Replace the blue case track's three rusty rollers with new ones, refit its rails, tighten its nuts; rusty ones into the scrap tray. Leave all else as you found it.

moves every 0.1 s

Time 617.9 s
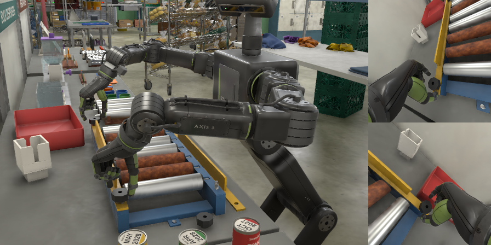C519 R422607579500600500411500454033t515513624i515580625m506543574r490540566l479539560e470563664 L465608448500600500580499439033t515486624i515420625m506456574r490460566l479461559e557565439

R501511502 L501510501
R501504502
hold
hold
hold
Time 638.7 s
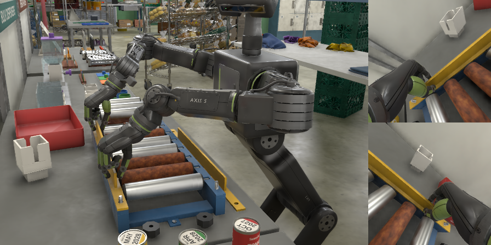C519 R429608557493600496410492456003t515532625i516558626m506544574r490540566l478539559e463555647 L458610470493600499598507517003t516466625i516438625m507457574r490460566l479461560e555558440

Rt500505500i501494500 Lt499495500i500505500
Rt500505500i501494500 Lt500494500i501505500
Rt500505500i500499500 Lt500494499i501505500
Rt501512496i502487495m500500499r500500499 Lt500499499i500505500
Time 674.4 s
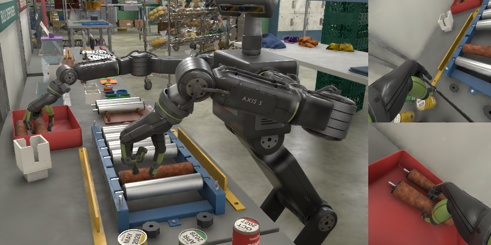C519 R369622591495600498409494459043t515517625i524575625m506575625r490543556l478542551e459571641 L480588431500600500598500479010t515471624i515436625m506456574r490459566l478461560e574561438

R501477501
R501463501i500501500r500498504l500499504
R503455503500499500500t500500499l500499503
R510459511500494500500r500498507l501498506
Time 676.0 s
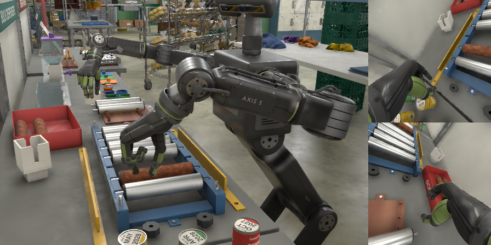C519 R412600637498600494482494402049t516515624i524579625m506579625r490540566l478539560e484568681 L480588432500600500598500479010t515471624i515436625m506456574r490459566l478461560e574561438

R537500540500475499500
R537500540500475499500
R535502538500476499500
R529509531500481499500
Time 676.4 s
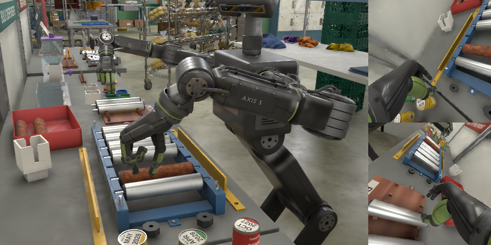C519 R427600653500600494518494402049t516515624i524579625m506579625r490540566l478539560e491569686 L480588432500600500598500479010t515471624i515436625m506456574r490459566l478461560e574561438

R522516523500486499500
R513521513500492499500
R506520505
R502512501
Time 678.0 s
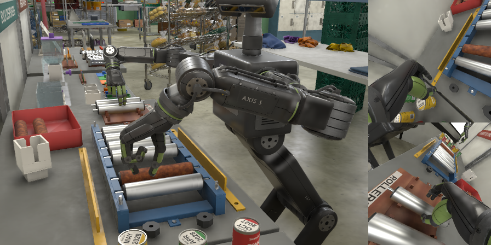C519 R433617660502600494531494405049t516515624i524579625m506579625r490540566l478539560e494572689 L480588432500600500598500479010t515471624i515436625m506456574r490459566l478461560e574561438

R501519501
R501514500
R501507499
hold
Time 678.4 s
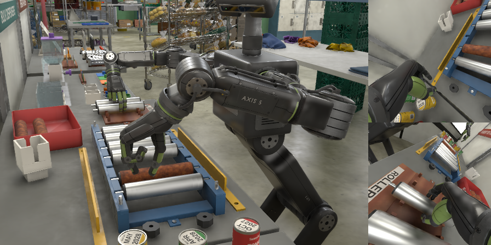C519 R433622660502600494531494405049t516515624i524579625m506579625r490540566l478539560e495574689 L480588432500600500598500479010t515471624i515436625m506456574r490459566l478461560e574561438

R501499500
hold
Rt499505500i500495500m500495500
hold
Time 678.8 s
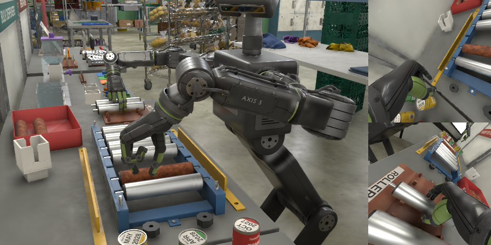C519 R433622660502600494531494405045t515516624i524576625m506576625r490540566l478539560e495574689 L480588432500600500598500479010t515471624i515436625m506456574r490459566l478461560e574561438

Ri500495500m500495500
Rt500499500i500495500m500495500
Ri500495500m500495500
Rt501504500i499499500m500498499
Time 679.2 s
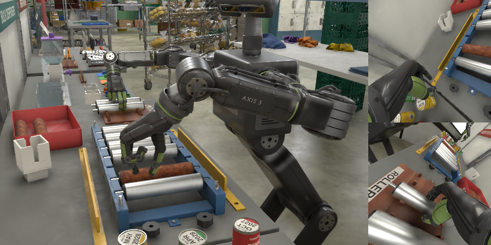C519 R433622660502600494531494405042t515516624i524572625m506572626r490540566l478539560e495574689 L480588432500600500598500479010t515471624i515436625m506456574r490459566l478461560e574561438

Rt501515498i499497499m500497498r500501498l501501498
Rt502523495i499494498m500493497r500500497
R501497500t501523495i499491498m499491497l501501497
R501488500i499489498m499489497r500500497
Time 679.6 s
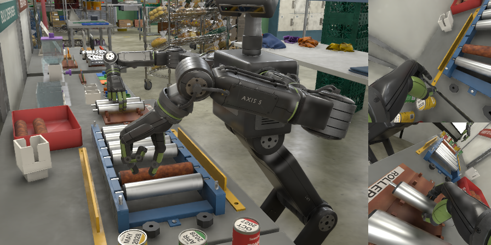C519 R433622660502600494531494405039t515519624i524573625m506573625r490540563l479540557e495574689 L480588432500600500598500479010t515471624i515436625m506456574r490459566l478461560e574561438

R501475499r500500497l501500498
R501460498l500500498
R503449494r500500497l500500498e497488498 Le499500500
R507452480
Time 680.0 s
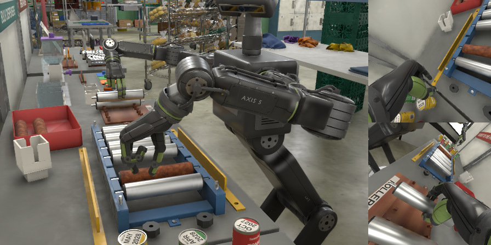C519 R434605658502600494530494405038t515519624i524572625m506572625r490540560l479540554e494571689 L480588432500600500598500479010t515471624i515436625m506456574r490459566l478461560e574561438

R511464464t502522495r500501497l500501498
R515481450
R518493441
R520499438r500501498l500501498
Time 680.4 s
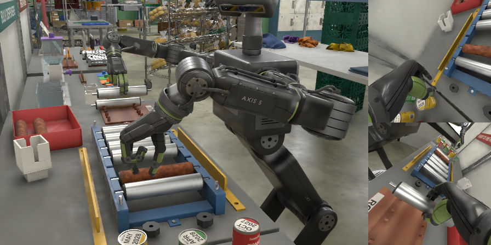C519 R440598636502600495531494405038t515519624i524572625m506572625r490541558l478541553e494569689 L480588432500600500598500479010t515471624i515436625m506456574r490459566l478461560e574561438

R520499437
R519499438e487499490
R519499438t501522495r499501499e484498487
R519500437e479497483
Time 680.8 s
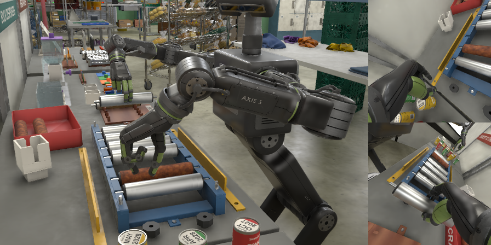C519 R448599609502600495531494405038t515519624i524572625m506572625r490542556l478542551e489569685 L480588432500600500598500479010t515471624i515436625m506456574r490459566l478461560e574561438

R519500438e475500479
R519499438e472498473
R519499438e471498470
R519499438e470496464
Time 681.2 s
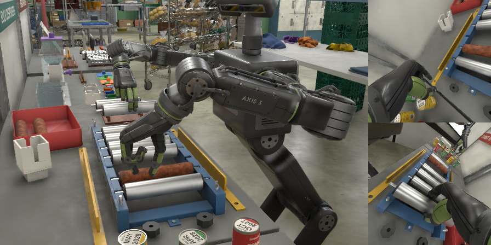C519 R454599585502600495531494405038t514519624i524572625m506572625r489542556l478542551e477568674 L480588431500600500598500479010t515471624i515436625m506456574r490459566l478461560e574561438

R519499438e471495461
R519500438e472493456
R518499439
R517499439
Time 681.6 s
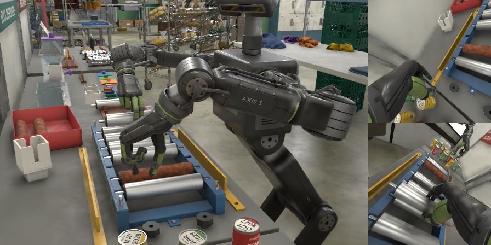C519 R463600555502600494531494405038t514519624i524572625m506572625r489542556l478542551e465566656 L480588431500600500598500479010t515471624i515436625m506456574r490459566l478461560e574561438

R518499439
R518499438500501501500e485491441
R518499438e490490440
R518499439e495492439
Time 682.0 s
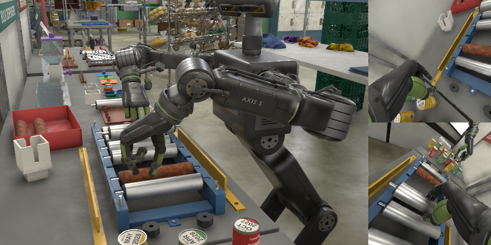C519 R471600528502600495530495405038t514519624i524572625m506572625r489542556l478542551e458562631 L480588431500600500598500479010t515471624i515436625m506456574r490459566l478461560e574561438

R517500440e500495438
R515506445e504498444
R513514455e506504453
R507518474e504509472
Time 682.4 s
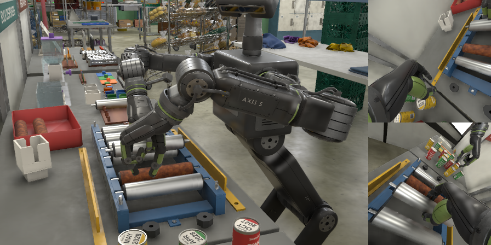C519 R477605506502600495531495405038t514519624i524572625m506572625r489542556l478542551e459562607 L480588431500600500598500479010t515471624i515436625m506456574r490459566l478461560e574561438

R502519492e501511490
R499511501
R500503503
hold
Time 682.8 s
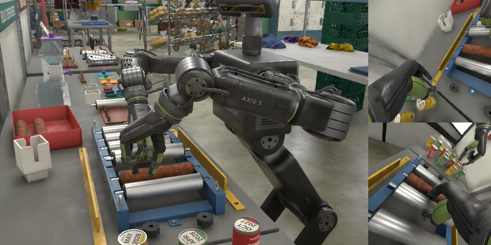C519 R477609505502600494530494405038t514519624i524572625m506572625r489542556l478542551e459565605 L480588432500600500598500479010t515471624i515436625m506456574r490459566l478461560e574561438

hold
R502502498
R503507497499499500500
R502510498
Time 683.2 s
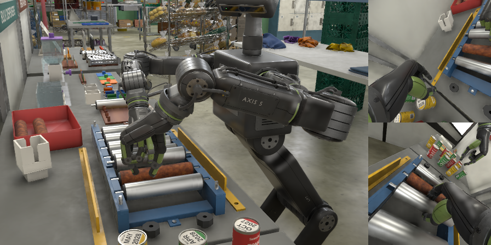C519 R478612504502600494531493405038t514519624i524572625m506572625r489542556l478542551e459566605 L480588431500600500598500479010t515471624i515436625m506456574r490459566l478461560e574561438

R501510501
R501509502
R501508502
hold
